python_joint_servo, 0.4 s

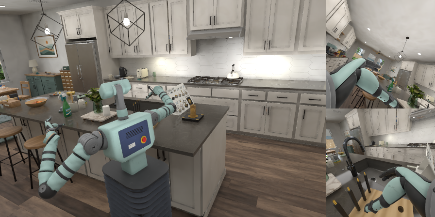R joints 13 84 22 71 95 -64 77, 512 -668 242, 68 37 -64, 48 -88 0, 74, tips 13 -4 104, 20 82 105, 5 83 105. L joints 10 52 19 141 53 -40 104, 441 246 307, 53 -84 -6, -78 -46 -42, 81, tips 13 10 103, 18 -89 104, 3 -89 105. Torso joints 256. Base. Camera -984 737 786, 64 -70 -31, -75 -66 -6
right.servo_j([0.220, 1.462, 0.385, 1.247, 1.655, -1.113, 1.345])
right.gripper.move(0.074)
right.move_thumb(0.013, -0.004, 0.104)
right.move_index(0.020, 0.082, 0.105)
right.move_middle(0.005, 0.083, 0.105)
left.servo_j([0.174, 0.907, 0.328, 2.453, 0.925, -0.701, 1.817])
left.gripper.move(0.081)
left.move_thumb(0.013, 0.010, 0.103)
left.move_index(0.018, -0.089, 0.104)
left.move_middle(0.003, -0.089, 0.105)
torso.move(0.256)
base.move(0.000, 0.000, 0.000)

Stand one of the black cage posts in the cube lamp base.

right.servo_j([0.210, 1.462, 0.396, 1.250, 1.657, -1.114, 1.345])
left.servo_j([0.171, 0.906, 0.332, 2.459, 0.926, -0.703, 1.820])
base.move(0.092, 0.021, -0.023)
